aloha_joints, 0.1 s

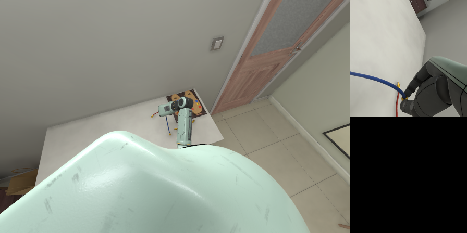R joints -39 9 105 42 -96 -101, 371 411 965, 28 35 -89, -79 61 -1, 0, tips 19 44 148, 22 71 150, 8 54 76, -13 52 68. Torso joints 758. Base. Head 43 60. Camera 79 45 1721, 37 34 -87, 68 -74 0
[-0.679, 0.158, 1.828, 0.725, -1.668, -1.771, 0.00, 0.019, 0.044, 0.148, 0.022, 0.071, 0.150, 0.008, 0.054, 0.076, -0.013, 0.052, 0.068, 0.758, 0.000, 0.000, 0.000, 0.742, 1.049]

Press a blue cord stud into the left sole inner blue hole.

[-0.684, 0.269, 1.819, 0.679, -1.819, -1.478, 0.00, 0.021, 0.061, 0.141, 0.025, 0.053, 0.143, 0.008, 0.054, 0.076, -0.013, 0.052, 0.068, 0.758, 0.000, 0.000, 0.000, 0.742, 1.049]
